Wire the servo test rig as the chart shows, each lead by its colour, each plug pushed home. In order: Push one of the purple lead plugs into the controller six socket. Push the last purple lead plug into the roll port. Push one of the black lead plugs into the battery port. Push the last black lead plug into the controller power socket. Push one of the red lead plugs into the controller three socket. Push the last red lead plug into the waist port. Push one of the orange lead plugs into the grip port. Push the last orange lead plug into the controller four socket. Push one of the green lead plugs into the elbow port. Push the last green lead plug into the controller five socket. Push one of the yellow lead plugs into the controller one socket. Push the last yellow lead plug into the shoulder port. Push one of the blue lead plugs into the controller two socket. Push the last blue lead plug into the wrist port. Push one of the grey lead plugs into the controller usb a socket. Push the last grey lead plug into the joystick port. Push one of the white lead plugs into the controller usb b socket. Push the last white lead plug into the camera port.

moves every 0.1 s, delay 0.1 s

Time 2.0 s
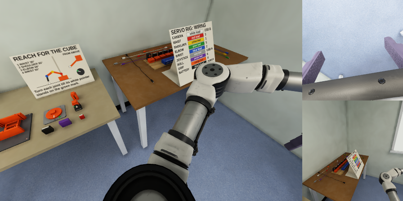C546 R626594290500600500400500496110e543552324

hold
R500498500
R500493500e500493500
R500485500e500485500
R500478500e500479500
R500474500e500476499
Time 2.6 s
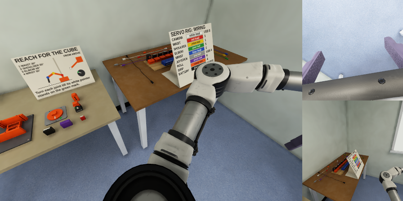C546 R626594290500600500400500496110e543553323

R500475500e500477499
R500480500e500480500
R500480500e500480500
R500481500e500480500
R500481500e500481500
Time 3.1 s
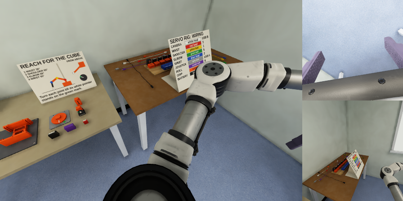C546 R626592290500600500400500496110e543552323

R500482500e500482500
R500482500e500482500
R500481500e500482500
R500482500e500482500
R500483500e500482500
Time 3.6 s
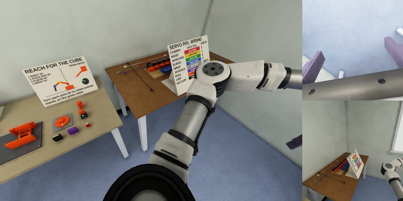C546 R626592290500600500400500496110e543552323

R500486500e500484501
R500492500e500489501
hold
R500500500
hold
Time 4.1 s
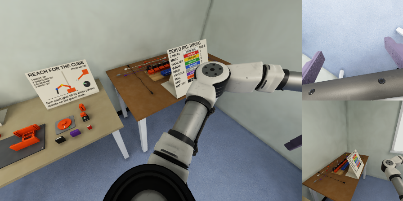C546 R626594290500600500400500496110e543552324

hold
hold
B501499500
B503497502
B507493504
B511490506
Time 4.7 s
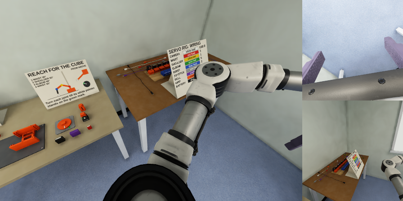C546 R626594290500600500400500496110e543552324

B514487507
B517484509
B521480511
B524477513
B527475514
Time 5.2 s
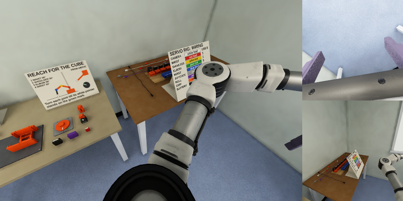C546 R626594290500600500400500496110e543552324

B529472515
B532470517
B535467518
B538465519
B540463521
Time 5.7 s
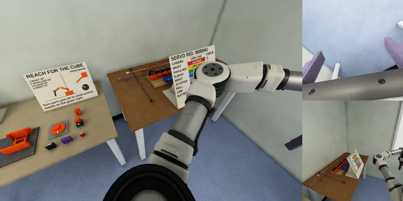C546 R626594290500600500400500496110e543552324

B541462522
B543460523
B545459523
B546458524
B547457524
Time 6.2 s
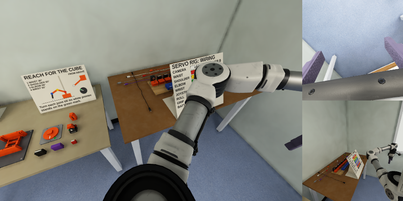C546 R626594290500600500400500496110e543552324

B547456525
B548455525
B548455525
B548456525
B548456525
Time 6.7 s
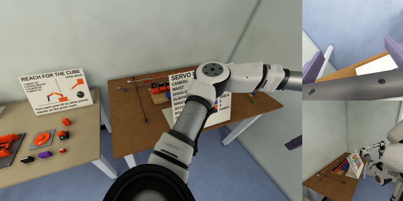C546 R626594290500600500400500496110e543552323

B547457525
B546457524
B545458523
B544460522
B542462522
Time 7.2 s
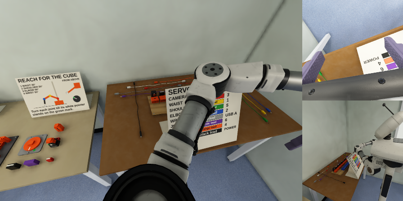C546 R626594290500600500400500496110e543552323

B540463521
B538464520
B535467519
B533469517
B530472516
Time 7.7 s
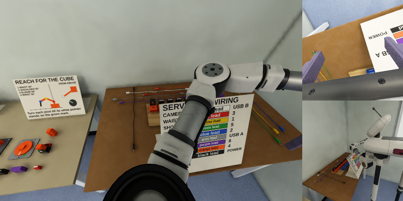C546 R626594290500600500400500496110e543552323

B527474514
B524477513
B521480511
B518483510
B515486508
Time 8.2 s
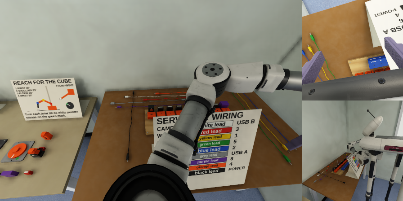C546 R626594290500600500400500496110e543552323

B512489506
B508493504
B504496502
hold
hold
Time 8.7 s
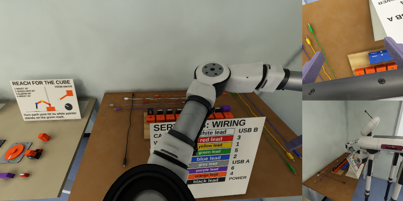C546 R626594290500600500400500496110e543552323

hold
hold
R500492500500499500460
R500483500500498500460
R499473500500495500460
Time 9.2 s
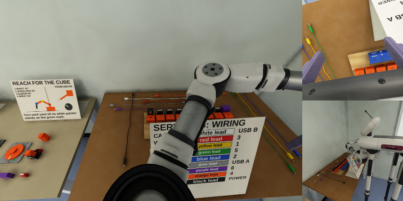C546 R626593290500600500400500495110e543551323

R496466502500493500500
R485461508500492500460
R473461514500492500460
R462470521500492500460
R455481524501491500461
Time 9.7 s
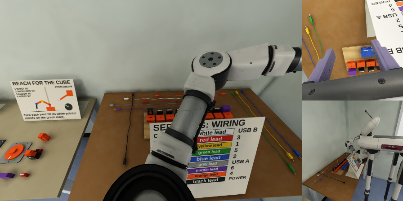C546 R620575294501600500401500483060e537542323

R452490526501491501500
R451496527500492501500
R450499527500492501500
R449500527500492501500
R450500527500492501500
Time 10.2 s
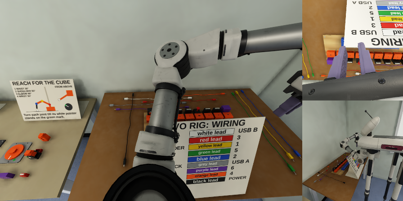C546 R594569307500600501405501468021e512540330

R450501527500491501500
R450501527500491501500
R449500527500492500500e444497492
R450500527500492500500e445496488
R450500526501492501500e451503488
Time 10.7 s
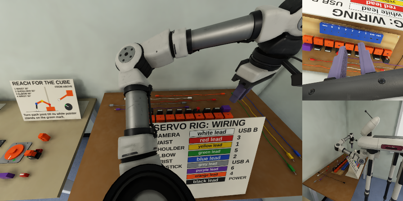C546 R567569321500600501412501453021e483542331

R450501526501492501500e452500483
R450501527500492501500e453495478
R450499527500491501500e457499479
R450499526500491501500e462504480
R450500527501492501500e463496473
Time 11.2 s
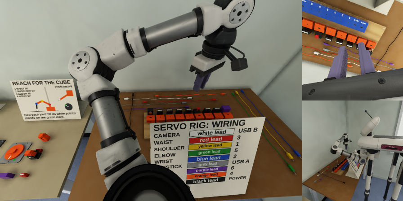C546 R540569336499600502420500440021e457542321

R450500527501492501500e467496473
R450500526501492501500e472502478
R450501527501492501500e475506481
R451500527501492501500e478494475
R451500526501491501500e482492476
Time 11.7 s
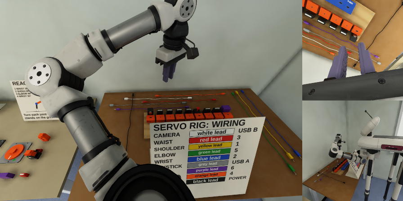C546 R513569350498600503430500429021e440543309

R450499526501491501500
R450500527501492501500
R450501527500492502500
R450500526501492502500
R450500526501492501500
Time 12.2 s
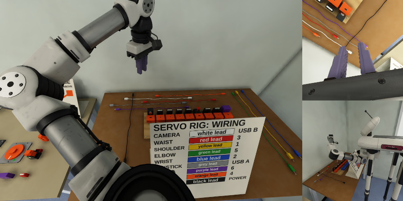C546 R486569364496600503442500419021e432543300

R450500527501492501500
R451501527501491502500
R451503527501491502500
R452508526501492502500
R454515525501492502500
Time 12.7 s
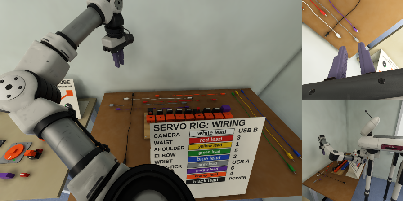C546 R459570378493600503456500410021e430544299

R460527523501492503500
R467538519502492503500
R477547514502492502500
R486552509501492502500
R494556504501492503500
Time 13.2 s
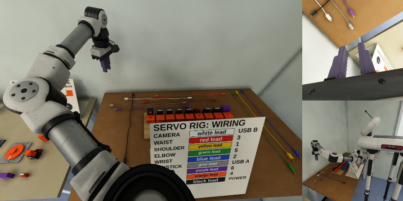C546 R439586389489599503470500405021e429552301

R499557502501492503500
R501556501501493503500
R501556500501493503500
R500556500501492503500
R500556500501492503500
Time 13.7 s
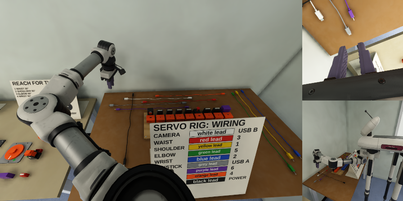C546 R437616390484599502484500401021e425565301

R501555500501493504500
R500552500500493504500
R500544500500494505500
R500536500500494505500e505519506
R501525500501495505500
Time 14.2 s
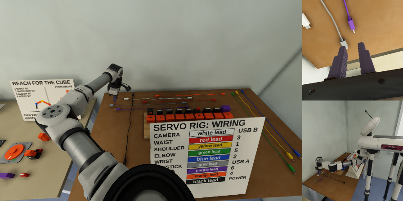C546 R437644390476597500498500400021e426578303

R500516499500497504500
R500507500500499502500
hold
hold
hold
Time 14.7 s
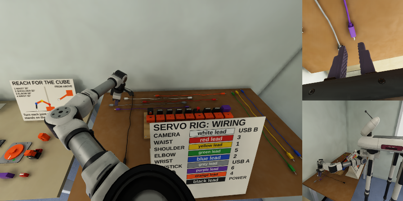C546 R437652390471596499503500400021e428581305

R500504499500500504500
R499509499500500508500
R499511499500500512500
R498511499500500515500
R499511500500501516500
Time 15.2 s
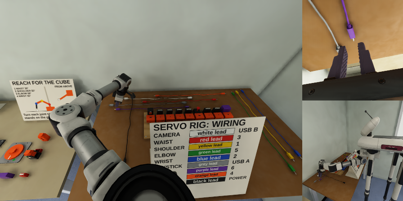C546 R437655390458591499503500400021e429581307

R499510500500501516500
R500510499500500516500
R500511500500500515500
R500511500499500513500
R500510500499500510500
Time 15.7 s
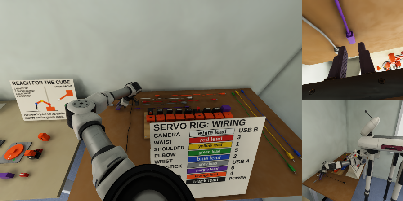C546 R436661390434575499502500400021e436583315

R500506500500500505500
hold
hold
R500501500
R500503500
R500505500
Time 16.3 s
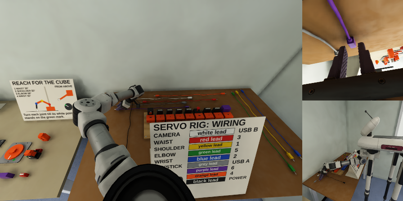C546 R436664390429571499502500400021e440585317

R500505500
R500505499
R500506499
R500506500
R500500500
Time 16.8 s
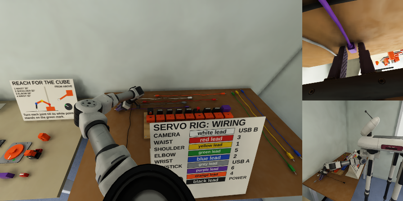C546 R436666389429571499502500400021e440586318

hold
hold
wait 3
R500500500500500500479
hold
hold
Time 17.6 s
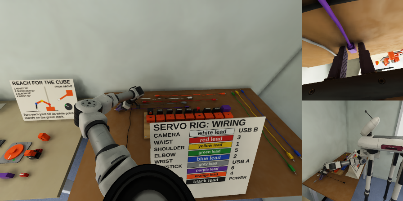C546 R436666389429571499502500400021e440586318

hold
hold
hold
R500499500
R500493500500500499500
R500485500500500497500
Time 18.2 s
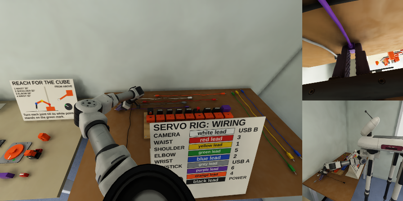C546 R436666389429571499502500400011e440586318

R500475500500500494500
R501466500500500490500
R504457497500499488500
R510451494500499488500
R521453489500499488500e487479485
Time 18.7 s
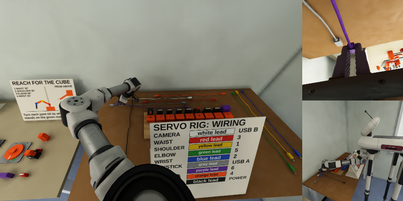C546 R437651389440580499502500400011e434576313

R531460484500499488500
R539471479500500488500
R545481475500500488500
R548489474500499488500e495494493
R549494473499499488500e498491496
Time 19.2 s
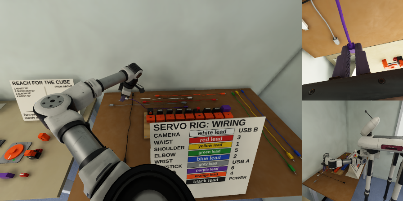C546 R454632380458591500502501400011e428568305

R550497473499500488500e498496497
R551498473500500487500e497504497
R551499473500499487500
R550499473500499487500
R551498475500499487500
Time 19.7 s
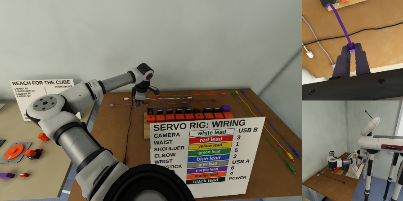C546 R481629365479598500503501400011e427567304

R552498476500500487500
R554499479500500487500
R554499482500500488500
R555499485500500488500
R555499489500500487500
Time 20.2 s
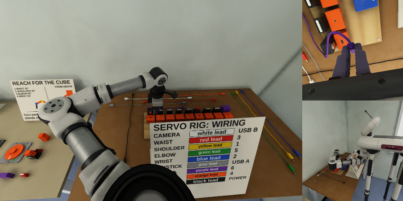C546 R509628353502600500504500400011e429573307

R556500492500499487500
R556500494500499488500e521519520
R556500496501500488500
R556500498501500487500
R556500499501500487500
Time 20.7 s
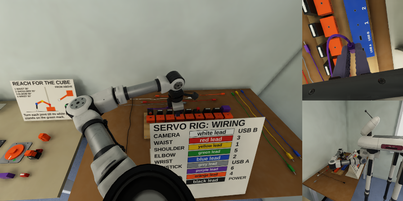C546 R539629349524597501504500400011e440582318

R556500500501500488500
R556500499501500488500
R556501499501499487500
R556505499501499487500
R554510500501500488500
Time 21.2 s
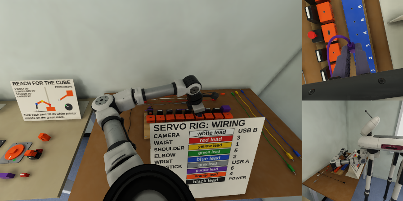C546 R569629349545589502505500400011e455590327

R548520500501500488500
R540530500501500487500
R525533500501499487500
R510533500501499488500
R502526500501500491500
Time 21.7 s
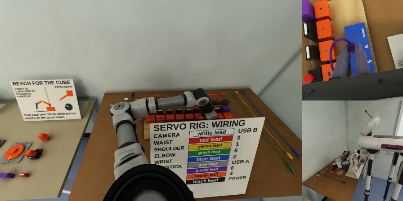C546 R592640348564577503505500400011e466605329

R500518500501500495500
R499510500e498512495
hold
hold
hold
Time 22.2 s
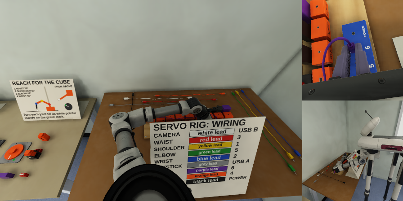C546 R593648348570571504506500400011e464614324

R500500500
hold
R501501500
R502503499
R503504498
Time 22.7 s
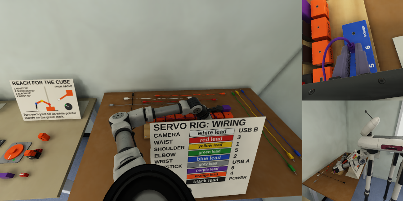C546 R593648348570571504506500400011e464614324

R504504498
R503504498
R501505499
R500506500
R500506500
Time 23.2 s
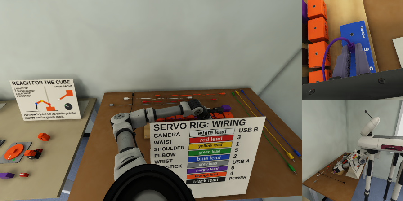C546 R594650347570571504506500400011e465615324

R500506500
R499507500
R499508500
R499508500
R499509500499500501500
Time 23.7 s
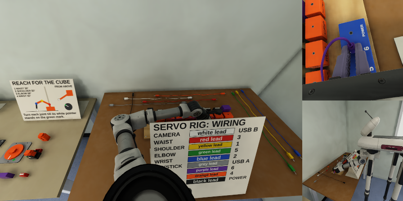C546 R594652348571570504506501400011e465617323

R499510500
R499511500
R499511500
R500501501500500500500
R500501500500500502500
